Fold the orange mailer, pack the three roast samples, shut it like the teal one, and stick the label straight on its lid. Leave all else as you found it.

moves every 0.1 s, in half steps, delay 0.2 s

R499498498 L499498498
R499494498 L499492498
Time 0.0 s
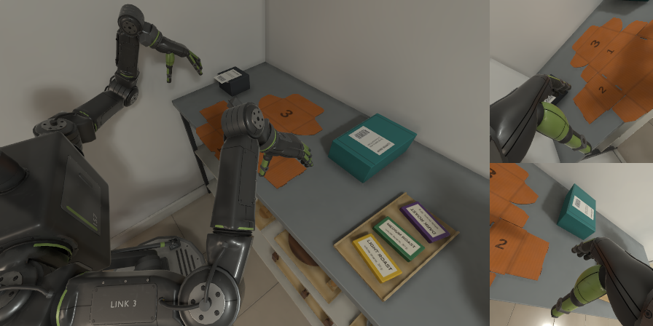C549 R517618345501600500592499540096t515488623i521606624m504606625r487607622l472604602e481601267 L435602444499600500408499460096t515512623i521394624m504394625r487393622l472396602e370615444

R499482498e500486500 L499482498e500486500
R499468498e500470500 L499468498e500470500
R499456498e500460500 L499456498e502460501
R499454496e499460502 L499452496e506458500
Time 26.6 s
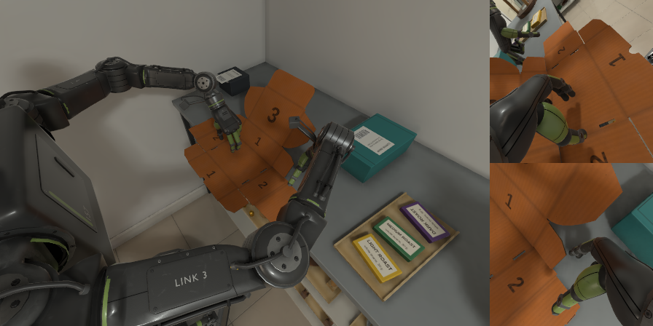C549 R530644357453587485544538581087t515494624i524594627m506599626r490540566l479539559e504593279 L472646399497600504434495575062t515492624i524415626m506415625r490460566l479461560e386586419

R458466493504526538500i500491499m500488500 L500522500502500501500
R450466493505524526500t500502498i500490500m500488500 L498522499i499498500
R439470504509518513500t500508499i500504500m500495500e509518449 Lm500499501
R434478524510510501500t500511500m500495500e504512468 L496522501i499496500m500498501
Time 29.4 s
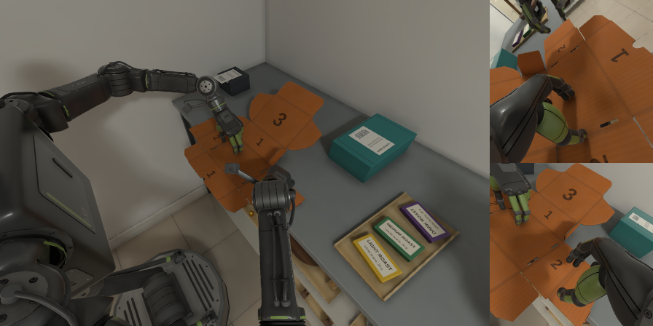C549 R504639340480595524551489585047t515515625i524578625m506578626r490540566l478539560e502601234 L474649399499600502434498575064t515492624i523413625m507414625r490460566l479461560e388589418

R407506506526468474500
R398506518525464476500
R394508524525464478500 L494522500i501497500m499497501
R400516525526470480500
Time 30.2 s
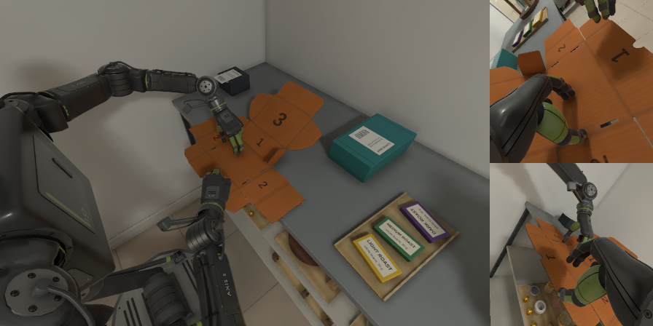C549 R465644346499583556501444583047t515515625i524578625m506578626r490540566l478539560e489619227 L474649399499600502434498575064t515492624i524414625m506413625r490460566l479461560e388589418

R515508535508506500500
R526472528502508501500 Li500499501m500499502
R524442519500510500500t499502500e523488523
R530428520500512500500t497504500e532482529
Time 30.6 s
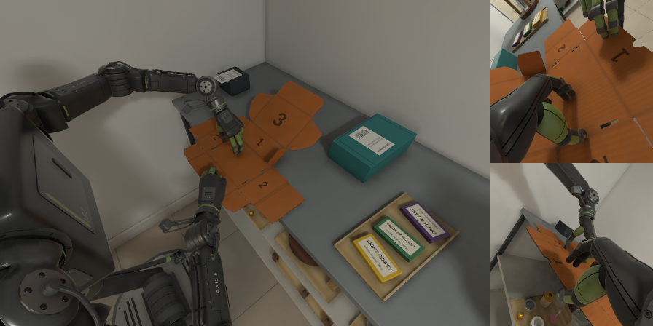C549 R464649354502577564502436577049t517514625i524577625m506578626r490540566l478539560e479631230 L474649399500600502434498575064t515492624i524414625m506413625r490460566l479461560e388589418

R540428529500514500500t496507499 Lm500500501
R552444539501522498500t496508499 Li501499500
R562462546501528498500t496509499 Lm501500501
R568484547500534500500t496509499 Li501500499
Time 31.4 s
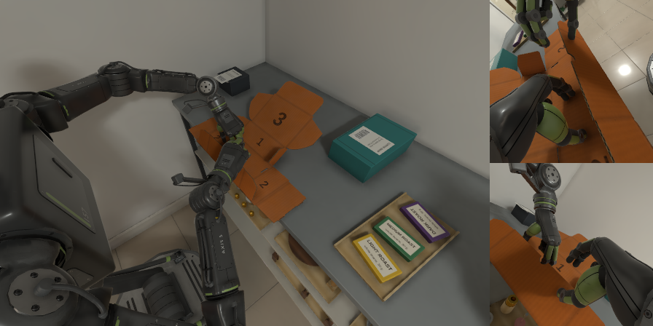C549 R485633368523577560529436571047t515515624i524578625m506578626r490540566l478539560e481634249 L474649399500600502434498575063t515492624i524414625m506414625r490460566l479461560e388589418

Li500501500
hold
R504508501t499500501
hold
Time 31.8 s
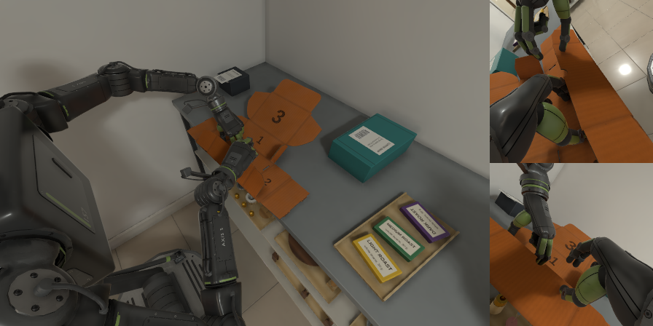C549 R490636371528577558534436569042t514520623i524578625m506578626r490540566l478539560e479637254 L474649399500600503434498575063t515492624i524414625m506415625r490460566l479461560e388589418

Rt499498501 Li500501501m501499502
Rt499497501
Rt499496501
Rt499495501 Lm501498501
R502508501
R497502497500496500500t500494501
R488496491500492500500t500493501
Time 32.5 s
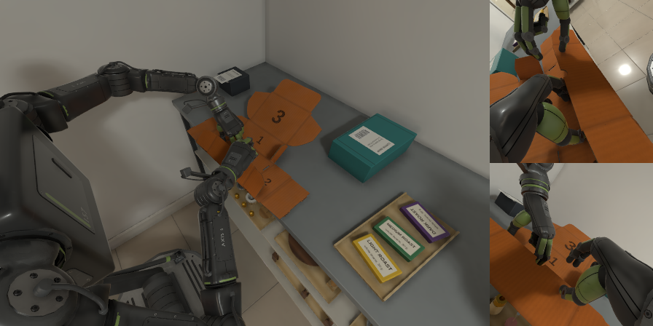C549 R490636371528576558534436568042t514520624i524578625m506578626r490540566l478539560e479637254 L474649399500600503434498575062t515492624i524414626m506415625r490460566l479461560e388589418

R465482474500482500500t500493500 Lm501498501
R443472458500470500500t500495500 Lm501497501
R431484447502462501500
R432502436504460499500
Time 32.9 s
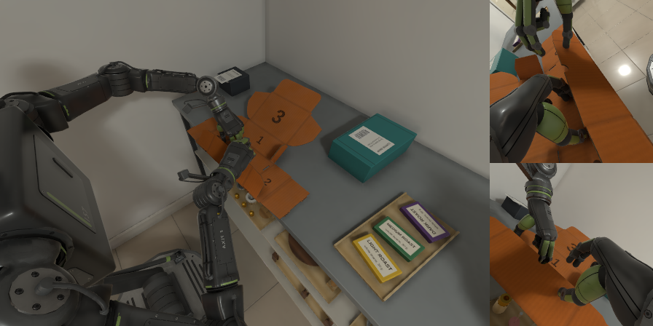C549 R487634368524577559529436571048t514515625i524578625m506578626r490540566l478539560e481635251 L474649399499600502434498575062t515492624i524414626m506415625r490460566l479461560e388589418

R457514414506468500500t501502500
R482520396511478499500t501503500
R497522396511494499500e461468374 Lm501497501
R503526404507510498500e436484390
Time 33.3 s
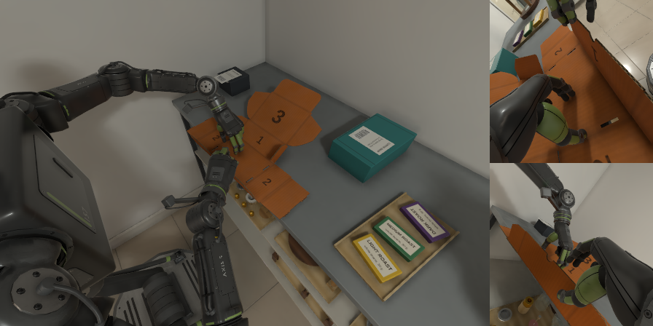C549 R474633355509575565510434574050t514513625i524578625m506578626r490540566l478539560e484628233 L474649399499600502434498575063t515492624i524414626m506415625r490460566l479461560e388589418

R509528418505520497500e410506410 Li500501500m501496501
R512532431504528499500e386524430
R517538443502534499500
R524552465503542497500
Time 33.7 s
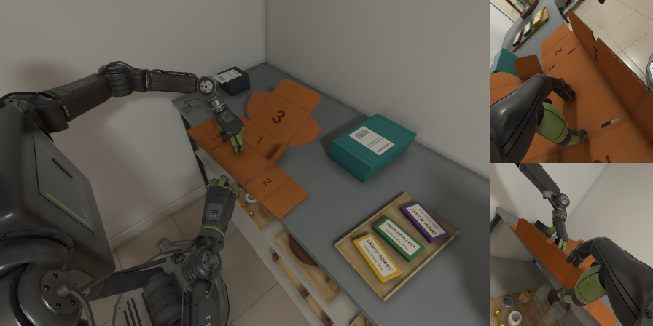C549 R474639334513571570511429570048t515515625i524578625m506578626r490540566l478539560e471624209 L474649399499600502434498575062t515492624i524414625m506415625r490460566l479461560e388589418

R526564486503546497500 Lm501496501
R515546498501530498500 Lm501495501
R506518500
Li500502500
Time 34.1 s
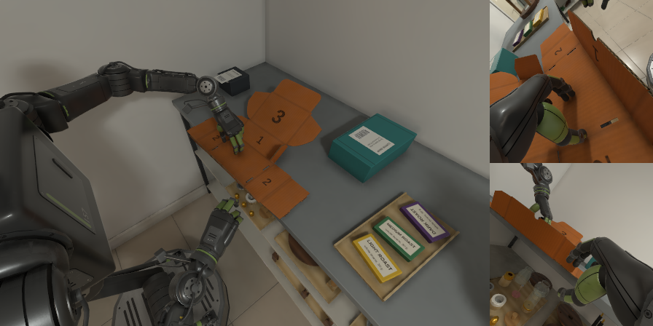C549 R479649326534568565529427562047t515515625i524578625m506578626r490540566l478539560e439636206 L474649399499600502434498575062t515492624i524414625m506415625r490460566l479461560e388589418

R502500501 Li500503500
R505500505
R534506530500494500500
R562508554498488501500 Li500503501
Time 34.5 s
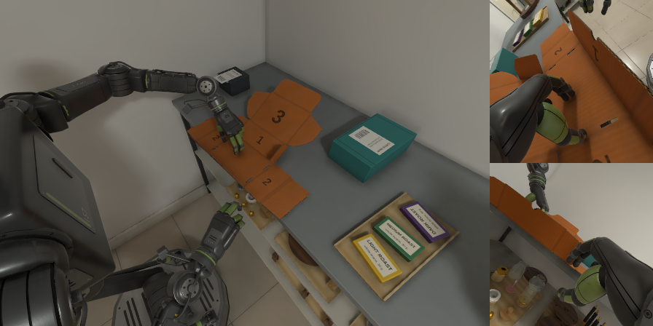C549 R480652325537568563531427561047t515515625i524577625m506578626r490540566l478539560e434637208 L474649399499600502434498575063t515492624i524414625m506415625r490460566l479461560e388589418

R570494562492488508500
R559476557485490517500
R540466550475492522500e653442549 Lm501496502
R525464546468494529500e627444561
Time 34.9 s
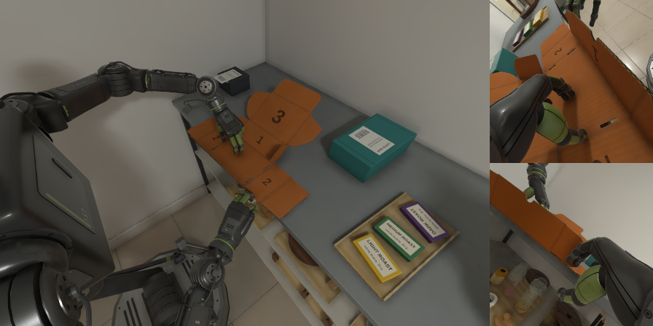C549 R491652335532570564529429564047t515515625i524577625m506578625r490540566l478539560e455637214 L474649399499600502434498575063t515492624i523414625m507414625r490460566l479461560e388589418

R509466546468490535500e600450568
R498470547473484540500e583452570
R487478550486478544500i500502500
R476486552499476543500 Lm500496501
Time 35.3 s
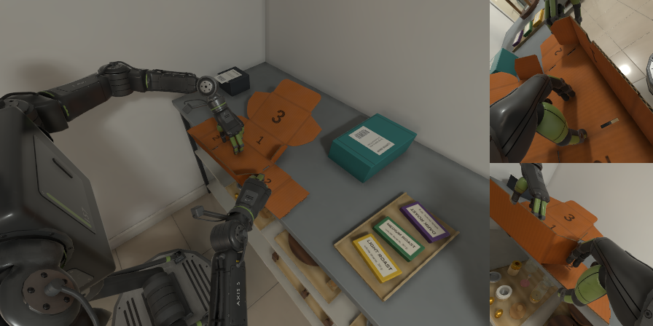C549 R497647344512587548538451579047t515515625i524576625m506578625r490540566l478539560e483626227 L474649399499600502434498575062t515492624i524415626m507415625r490460566l479461560e388589418

R463496544507476543500
R451504535510476542500
R445510521510484534500i501502500
R447514506508494525500
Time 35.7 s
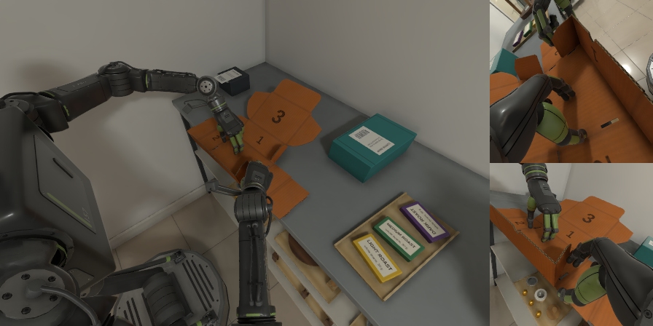C549 R491644354476587543536467587047t515515625i523577625m506578625r490540566l478539560e494619237 L474649399499600502434498575062t515492624i524415626m507415625r490460566l479461560e388589418

R463510498
Lm499495501
R512492501499500498500
R531486500496502491500 Li501502500
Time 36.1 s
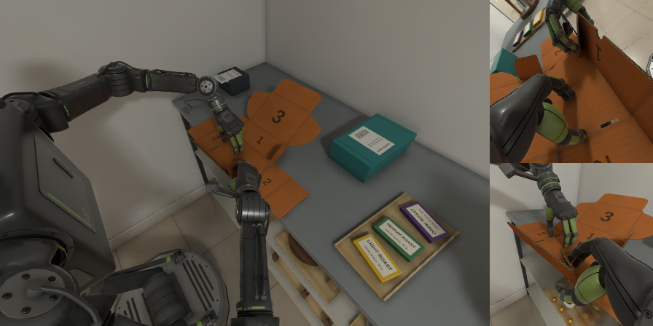C549 R480647357457578545536469588048t515515625i524579625m506578625r490540566l478539560e492621239 L474649399499600502434498575063t515492624i524415626m507414625r490460566l479461560e388589418

R546478490494508476500i500499500
R554472475491514463500
R546474460492516459500 Li501502500
R529480454494516461500
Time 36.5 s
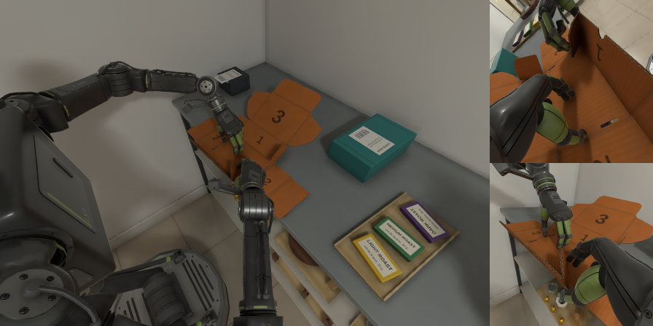C549 R486644356465583544535468588048t515515625i524579625m506578625r490540566l478539560e494619239 L474649399499600502434498575063t515492624i523414625m507414625r490460566l479461560e388589418

R520482464492504467500
R519478482491490473500
R518474503487474480500
R516472517481460487500
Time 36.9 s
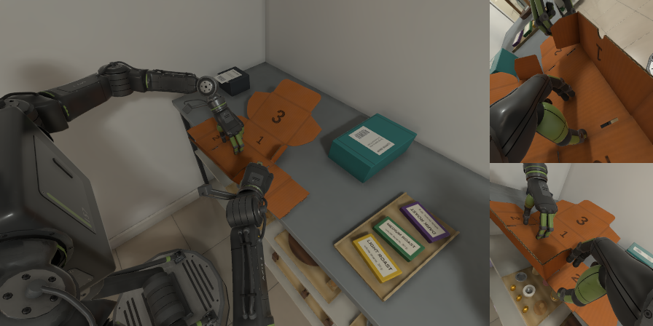C549 R495639347494591541533463587048t515515625i524578625m506578625r490540566l478539560e494616232 L474649399499600502434498575063t515492624i523414625m506414625r490460566l479461560e388589418

R516468525480454489500
R515466529480454490500
R513466528480454490500
R511468528480454490500
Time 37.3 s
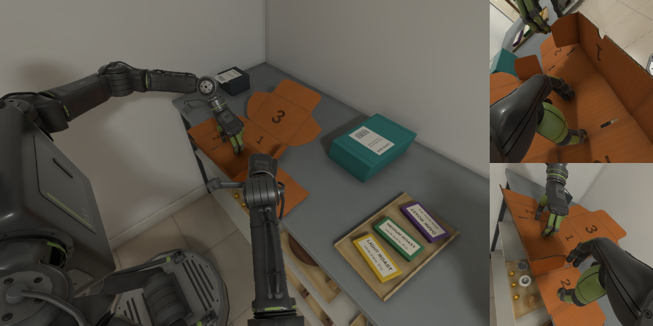C549 R499634349497596528505472596048t515515625i524578625m506578625r490540566l478539560e502605239 L474649399499600502434498575063t515492624i523415625m507414625r490460566l479461560e388589418

R511468528480454489500
R511468528480454489500 Lm499496502
R502474532482458491500
R492482539484464492500
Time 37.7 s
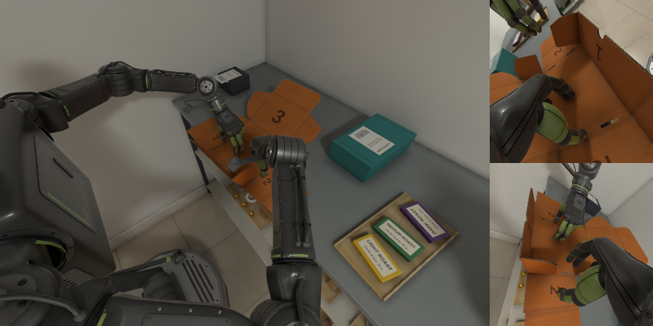C549 R502627355497599511470489595048t515515625i524578625m506578625r490540566l478539560e507597255 L474649399499600502434498575063t515492624i523415625m507414625r490460566l479461560e388589418

R474494551489474493500 Li502502501
R459508560493484496500 Lm499495502
R454528556
R458546549
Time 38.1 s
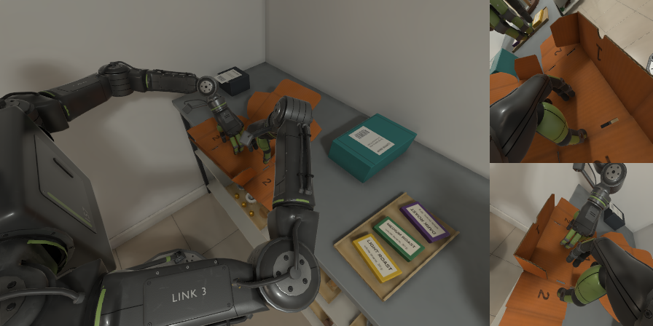C549 R501624363501600499445502584048t515515625i524578625m506578625r490540566l478539560e506591274 L474649399499600502434498575063t515492624i524415625m507415625r490460566l479461560e388589418

R470564534e483524526
R483574518
R492578508
R495574503 Li500501500
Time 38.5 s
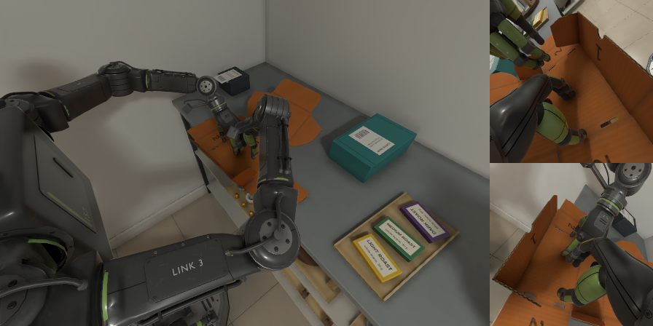C549 R492633374502600497443504582048t515515625i524578625m506578625r490540566l478539560e502594285 L474649399499600502434498575063t515492624i525415626m506414626r490460566l479461560e388589418

R499560502 Lm499497501
R501552504m499506500 Li499502500
R503530505m498504500
Rt500501499m498505500
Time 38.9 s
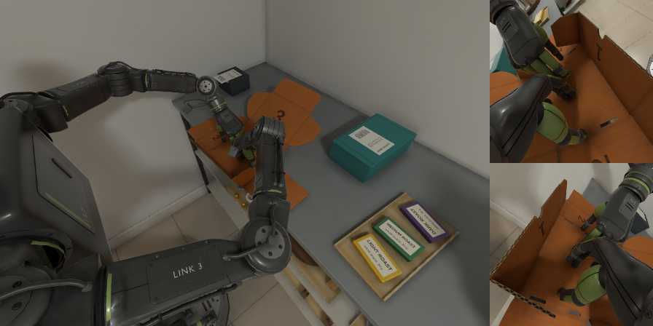C549 R491648375501600498442502582046t515515625i524578625m508575625r490540566l478539560e499602285 L474649399499600502433498575063t515492624i525415626m505414625r490460566l479461560e388589418

Ri499500500m498506500
Li499502499
R503518503t500502500m498507501 L492518500507502506500t500495500i499504499m502503501
Ri499500501 L475494508504492507500i499504500m502504500
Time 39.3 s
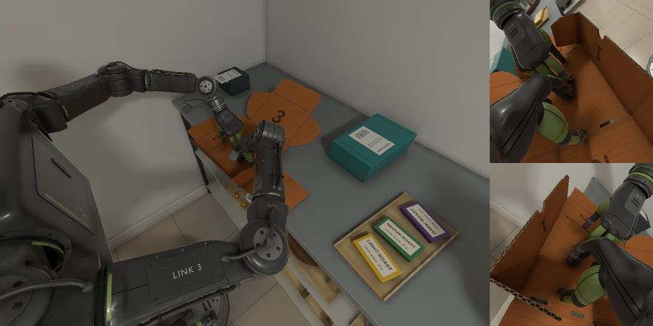C549 R491650375501600500442501582047t515515624i524577625m507575625r490540566l478539560e498603285 L474649399499600501433498574063t515492624i524415626m504414625r490460566l479461560e388589418

Rt500503500m497507501 L459466516504480509500t500495500i500505500
L450454526502468509500t500496500m502505499e442462518
Rt499504500i499503501 L451462535498460508500t500501500i500501500m501502500e436464514
Ri499504501 L454474540496456507500t500493500i499503500m500504500r500500499l500500499e442474509
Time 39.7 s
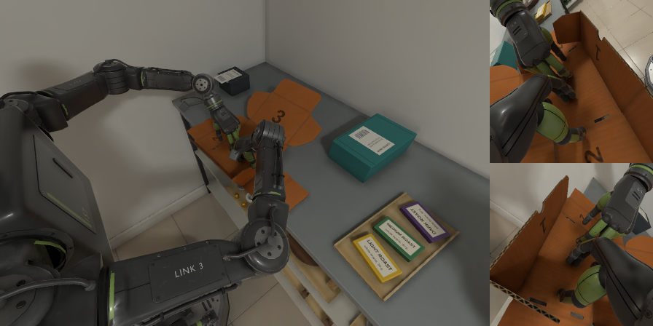C549 R491650376501600499442501581048t515514624i524575625m506579625r490540566l478539560e498603285 L469646401495600502428495569055t515488624i524419625m506417626r490460566l479461560e383587420

R503516495m500502501 L458480543495454509500t500498500i500501500r501500500l500501500e443480505
R505512491i500505501 L461484546493454511500t500493499i500504499m500503499r500500499l500500499e456484503
R508508486t499500500 L465488547494454513500t500501500i501500500m500501500r500500501l500500501e467484501
R512508476497506497500t500498500m501500501 L472490551494454513500i500499500
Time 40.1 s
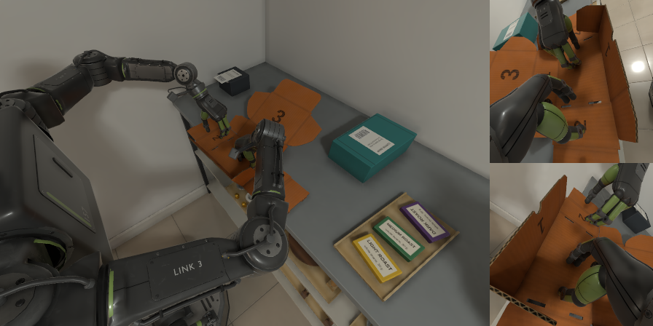C549 R491650376501600499443501582045t515518624i523576625m504580625r490540566l478539560e498603285 L459640410490599497409492542046t515483624i523423625m506421625r490460566l479461559e370580423

R518508463497508497500m501497501 L478494552494454515500
R522508456497510497500m501495501 L485496556494454515500
R520508456496510499500i500498499m501494500 L493500556494456515500
R519510461494508498500i500498499m501493500 L511506559492460516500
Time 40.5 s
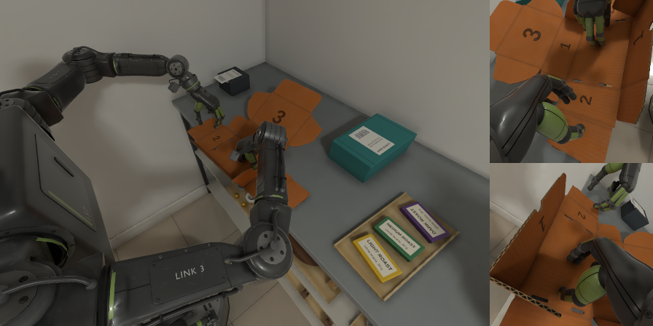C549 R493650373501600499445502584051t514517624i524582626m505584626r490540566l478539560e500603281 L452638421482598487402483508046t515484624i524423625m506422625r490460566l478461560e364578423

R515510469494506498500i500498499m501492500e508496479 L531512562487464517500
R510512478t501500500m500497500e506496487 L548518552485474517500
R508518486t501507499i500497500m500497499r500500499l501500499 L561522537484484512500
R505520489t501512498i500494500m500495499r500500497l501500497 L556520523488492507500
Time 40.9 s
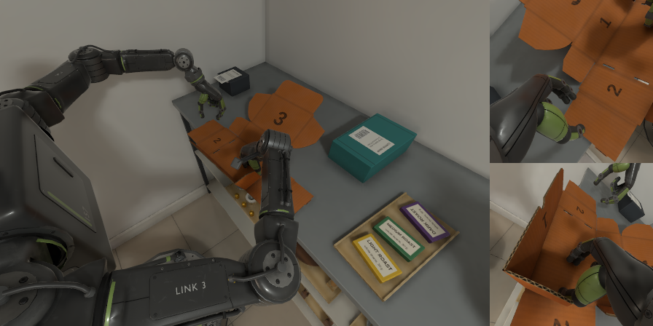C549 R496650367502600499450502587049t515516624i523579625m506581625r490540566l478539560e502603274 L454639434477593473406471480047t515484624i524422625m506422625r490460566l478461560e372578423

Rt501512499 L530510510495496503500
Rt500494501i500499501m500499501r500500501l500500501
Rl500500502 L498498499
Rt499490501
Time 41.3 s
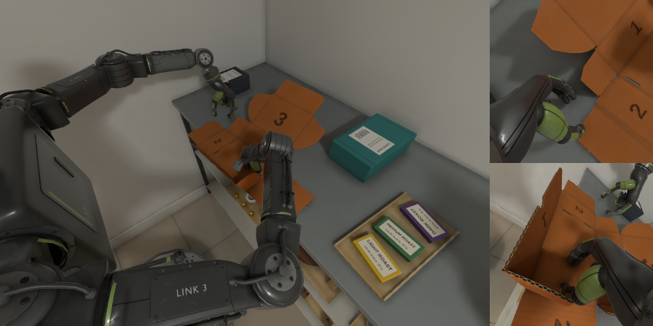C549 R496650366501600499450501587036t516526623i524579625m507576624r490540564l479539557e502603273 L465643440473589462410462476047t515484624i524422625m506422625r490460566l478461560e390582419

Rt499494500l500500501 L511502489494498498500
Ri499498500 L535510462478492496500
Rt500499500i499497500m500502501 L544508443466486495500e539522486
L524486450461478500500e517510492
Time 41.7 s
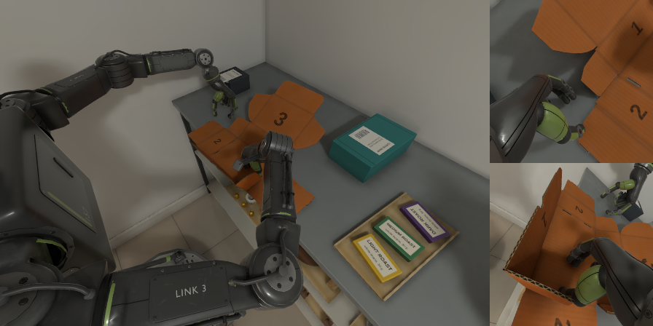C549 R496650366501600499451501587046t515516624i524579625m506577625r490540566l479539559e502603273 L465644439474588461410463476047t515484624i524422625m506422625r490460566l478461560e390582419

Rt500501500 L502460461465474501500e485494509
Ri499496500 L495452455473476499500e455494515
Rm500503501 L502456447485482494500e448490517
L516466438498490491500
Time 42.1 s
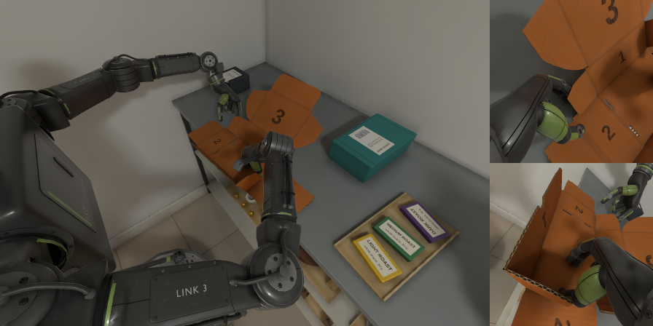C549 R496650366500600499450501587048t515515624i524579625m506577625r490540566l478539560e502603273 L471641428483574436414457473047t515484624i524422625m506422625r490460566l478461560e393584418

Ri499496500m500504501 L529482431506492491500i501502501
L541498432515490491500
Ri500495500m500504501 L545514441520482495500
Rm500505502 L546528444526474505500i500503500
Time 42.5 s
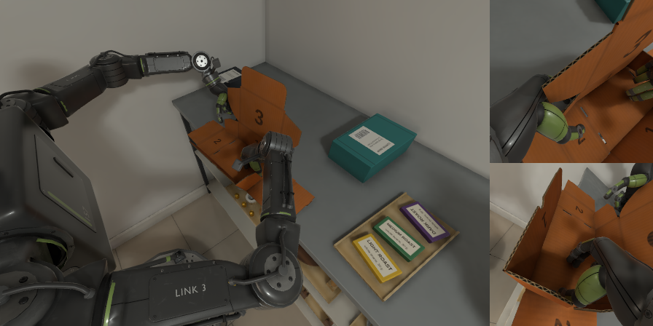C549 R496650366501600499450501587047t515516624i524579625m506576625r490540566l478539560e502603273 L474634415493573432415460466048t515484624i524421625m506422625r490460566l479461560e384582421

Ri501505502 L542536449528472512500m500501500
R499518496498500499500t500504500i501509502m500508503 L532532459524480511500i499504499m500502500
Ri501512502m501510503 L520526470516490510500i499505499e536482491
Rt499504500i501515502m501511503
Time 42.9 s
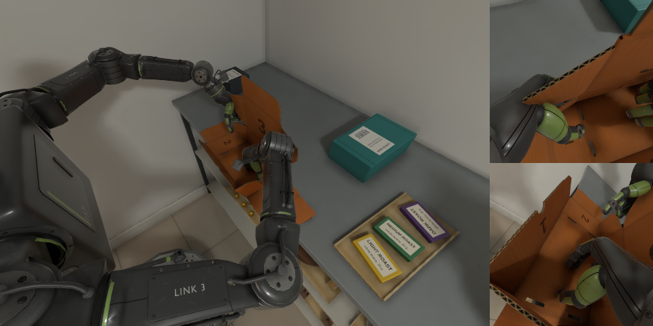C549 R497650365502600498451503587042t515513624i523567624m506573624r490540566l478539560e503603273 L483637408507583444424468444049t515484624i525420626m506421625r490460566l479461560e386578420

Rt499504500i501516502m501511503 L497510489500508506500m500502500
R497518497t499504500i501517502m500512503 L482500499489522501500t500497500i500503500r500500499
Ri501518502 L469488515480532499500t500493499i500504500m500503499r500500498l500500498
Ri501518502m500512503 L454476540475534500500t500491499i499506500m500504499r500500497l501500497
